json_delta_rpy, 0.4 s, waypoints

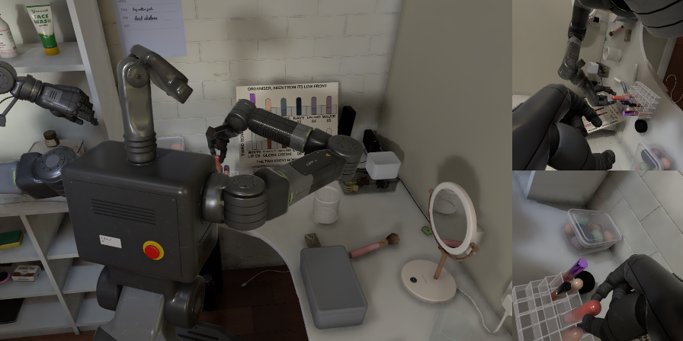R 442 -13 154, 2 3 -100, 53 85 4, 7, tips 16 30 124, 15 61 126, 6 44 68, -10 41 60, -22 41 54. L 240 282 351, 59 -11 -80, 4 99 -10, 20, tips 15 -22 125, 16 -71 126, 6 -43 74, -10 -40 66, -21 -39 59. Base. Camera -565 -414 862, 79 21 -58, 26 -97 -1

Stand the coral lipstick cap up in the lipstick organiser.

{"right": {"position": {"x": 0.4, "y": 0.2, "z": -38.2}, "rotation": {"roll": -0.4, "pitch": 0.5, "yaw": -0.3}, "grip": 0.00, "thumb": {"thumb_x": -0.2, "thumb_y": 6.0, "thumb_z": -1.2}, "index": {"index_x": 0.5, "index_y": -5.9, "index_z": -1.0}, "middle": {"middle_x": -0.1, "middle_y": -0.1, "middle_z": 0.0}, "ring": {"ring_x": -0.2, "ring_y": 0.4, "ring_z": -0.7}, "little": {"little_x": 0.2, "little_y": 0.0, "little_z": 0.1}}, "left": {"position": {"x": 0.3, "y": 0.7, "z": -0.2}, "thumb": {"thumb_x": 0.1, "thumb_y": 0.2, "thumb_z": 0.0}, "index": {"index_x": -0.1, "index_y": -0.1, "index_z": 0.0}, "middle": {"middle_x": -0.1, "middle_y": 0.1, "middle_z": 0.0}, "ring": {"ring_x": 0.0, "ring_y": -0.1, "ring_z": -0.6}, "little": {"little_x": 0.3, "little_y": 0.1, "little_z": 0.0}}}
